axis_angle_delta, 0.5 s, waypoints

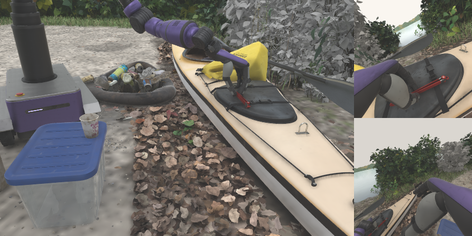R 693 204 841, 13 76 -63, 99 -4 15, 168, tips 26 -19 216, 37 183 218, 7 183 219, -22 184 213, -49 181 180. L 847 892 295, 21 4 -98, -30 -95 -10, 7, tips 27 -62 216, 36 -94 218, 7 -95 217, -22 -114 212, -48 -118 191. Camera 1867 -45 778, -79 44 -43, 49 87 0

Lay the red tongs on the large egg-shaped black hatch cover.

right position: 0.0 0.0 0.0; rotation: 0.26 0.09 0.96 0.1; thumb: 0.0 0.0 0.0; index: 0.0 0.0 0.0; middle: 0.0 0.0 0.0; ring: 0.0 0.0 0.0; little: 0.0 0.0 0.0
left position: 0.0 0.0 -0.8; rotation: 0.77 -0.26 0.58 0.8; gripper: 0.0; thumb: 0.2 -0.8 -0.2; index: 0.0 0.7 -0.2; middle: 0.0 0.4 -0.2; ring: 0.0 0.0 0.0; little: 0.0 0.0 0.0
